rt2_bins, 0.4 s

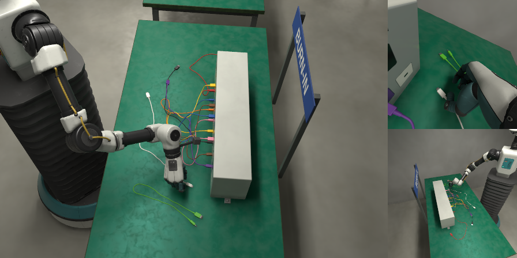R 213 -650 32, 21 -20 -96, -71 -71 0, 12, tips 17 28 107, 18 66 108, 7 44 74, -10 40 66, -21 39 59. Base. Camera -206 -1154 1344, 38 43 -82, 77 -63 3

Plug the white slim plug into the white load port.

0 137 128 110 127 129 84 223 128 128 128 128 128 128 128 128 128 128 128 128 128 128 128 128 128 128
